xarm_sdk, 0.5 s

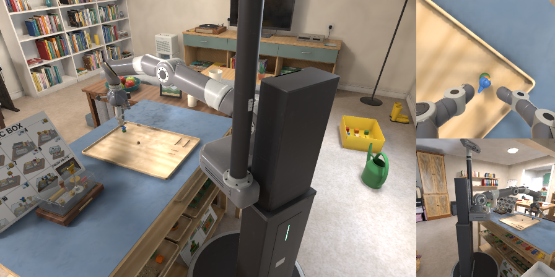R 778 281 877, 0 0 -100, 93 -37 0, 31, tips 0 -28 176, 30 122 159, 0 26 178, -30 124 157. Base. Camera -539 561 1566, 72 -45 -54, -53 -85 0
arm.set_servo_cartesian([778.2, 281.3, 876.6, -180.0, -0.2, 68.0])
arm.set_gripper_position(176)
arm.move_thumb(0.0, -28.5, 175.9)
arm.move_index(30.3, 122.3, 159.2)
arm.move_middle(0.0, 26.3, 178.0)
arm.move_ring(-30.3, 124.5, 157.2)
base.move(0.0, 0.0, 0.0)

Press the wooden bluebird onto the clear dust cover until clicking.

arm.set_servo_cartesian([777.1, 280.8, 840.3, -179.9, 0.3, 65.1])
arm.move_thumb(0.0, -28.6, 175.9)
arm.move_index(30.3, 125.7, 155.8)
arm.move_middle(0.0, 26.4, 178.0)
arm.move_ring(-30.3, 124.8, 156.9)
base.move(0.0, 0.1, 0.0)
